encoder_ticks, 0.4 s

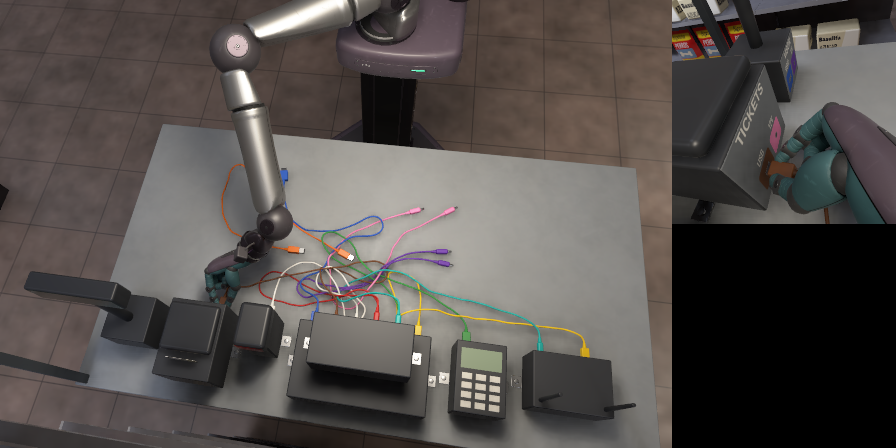R joints 50 88 53 76 37 -55 -5, 703 -280 843, 73 0 -69, -8 -99 -9, 3, tips 13 35 124, 16 60 126, 6 46 63, -10 43 55, -22 42 51. Torso joints 753. Base. Camera 942 99 1950, -38 -13 -91, -17 98 -7
2618,3045,2653,2914,2467,1422,1989,3,13,35,124,16,60,126,6,46,63,-10,43,55,-22,42,51,753,0,0,2048

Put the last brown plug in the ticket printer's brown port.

2605,3053,2656,2893,2469,1435,1982,0,19,67,108,23,24,107,6,45,63,-10,44,55,-22,42,50,753,0,0,2048
